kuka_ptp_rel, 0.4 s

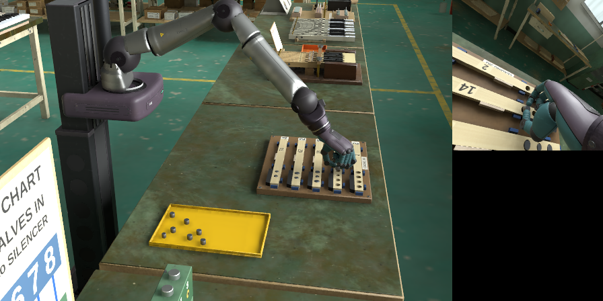R joints -7 69 -28 66 63 18 -39, 750 -85 856, 0 0 -100, 98 -20 0, 2, tips 18 34 106, 19 58 109, 6 44 66, -10 41 59, -21 41 53. Torso joints 739. Base. Camera 697 -1621 1621, -17 89 -42, 98 18 0

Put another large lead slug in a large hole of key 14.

PTP_REL {A1 0.42, A2 0.77, A3 0.65, A4 -0.50, A5 0.14, A6 -0.59, A7 -0.36}
GRIP(0.0)
SET_thumb({thumb_x 0.4, thumb_y -1.0, thumb_z 0.4})
SET_little({little_x -0.7, little_y 0.7, little_z 1.0})
